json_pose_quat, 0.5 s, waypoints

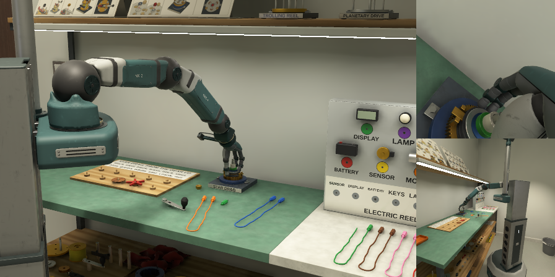R 629 495 880, 2 1 -100, 77 64 2, 55, tips 15 10 124, 24 79 125, 6 81 125. Base. Camera 19 -1325 1462, 26 94 -23, 96 -27 0
{"arm": {"position": [0.629, 0.495, 0.880], "rotation": [0.004, 0.424, 0.906, 0.009], "gripper": 0.055, "thumb": [0.015, 0.010, 0.124], "index": [0.024, 0.079, 0.125], "middle": [0.006, 0.081, 0.125]}, "base": [0.000, 0.000, 0.000]}

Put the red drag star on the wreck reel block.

{"arm": {"position": [0.628, 0.494, 0.894], "rotation": [0.005, 0.424, 0.906, 0.009], "gripper": 0.089, "thumb": [0.015, -0.006, 0.124], "index": [0.024, 0.099, 0.125], "middle": [0.007, 0.099, 0.125]}}
